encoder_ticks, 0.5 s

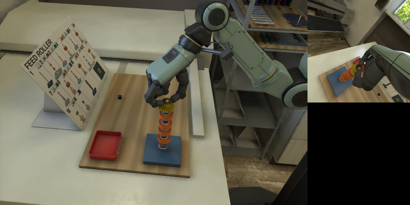R joints 9 11 120 18 -98 -22, 580 0 218, -1 1 -100, 93 36 -1, 11, tips 22 34 129, 24 76 130, 8 52 83, -13 48 74. Torso joints 830. Base. Camera 659 532 663, -7 -77 -64, -100 6 3
2151,2177,3411,2253,930,1795,11,22,34,129,24,76,130,8,52,83,-13,48,74,830,0,0,2048

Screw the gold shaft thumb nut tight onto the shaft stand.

1987,2152,3446,1845,925,2301,0,23,38,127,25,69,128,8,52,78,-13,49,69,830,0,0,2048
